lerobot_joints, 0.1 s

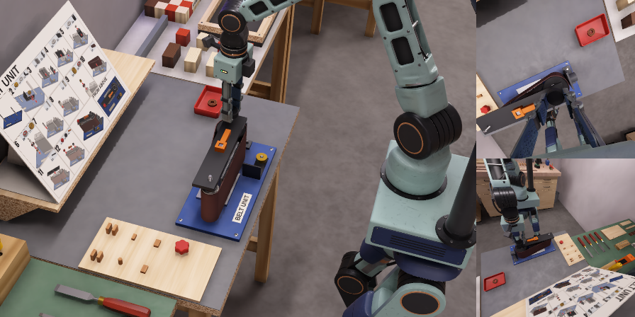R joints 36 29 29 104 -18 52 -170, 498 -108 175, 0 0 -100, -15 -99 0, 35. Torso joints 405. Base. Camera 96 1234 1400, 19 -68 -71, -95 -30 3
{"j1.pos": 35.9, "j2.pos": 29.2, "j3.pos": 29.3, "j4.pos": 103.8, "j5.pos": -17.8, "j6.pos": 51.5, "j7.pos": -169.8, "grip.pos": 26, "t1.pos": 404.9, "forward.pos": 0.0, "left.pos": 0.0, "turn_left.pos": 0.0}

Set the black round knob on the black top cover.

{"j1.pos": 37.4, "j2.pos": 30.1, "j3.pos": 31.3, "j4.pos": 104.0, "j5.pos": -19.5, "j6.pos": 51.1, "j7.pos": -168.5, "grip.pos": 18, "t1.pos": 404.1, "forward.pos": -0.1, "left.pos": -0.1, "turn_left.pos": 0.0}
